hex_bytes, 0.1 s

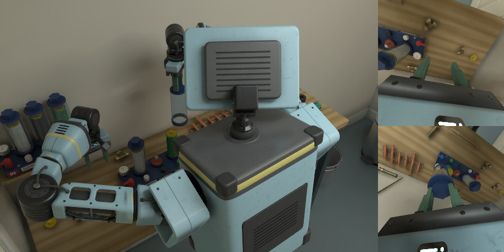R -61 793 1128, 0 100 -1, -31 -1 -95, 36. L -349 926 849, 0 100 0, -83 -1 -56, 52. Base. Camera 1190, -1 67 75, 100 2 0

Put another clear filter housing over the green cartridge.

7AF87F8008037F87A1C43800800800800800800873800800800
